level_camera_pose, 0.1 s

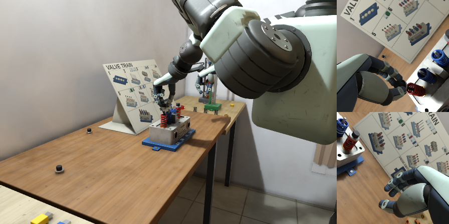R 158 194 1017, 0 100 0, -95 0 32, 15, tips 12 26 105, 20 53 105, 6 53 105, -9 34 55. L -10 200 805, 0 100 0, 86 0 -52, 9, tips 13 -28 104, 20 -49 105, 5 -50 104, -8 -35 51. Base. Camera 350, 1 27 96, 100 -3 0
R540548504500600500405500532015t500500500i500500500m500500500r500500500 L498550451500600500586500448009t500500500i500500500m500500500r500500500 B500500500

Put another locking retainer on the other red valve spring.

L498550451499600500586501448005t500497499i500501500m500501499
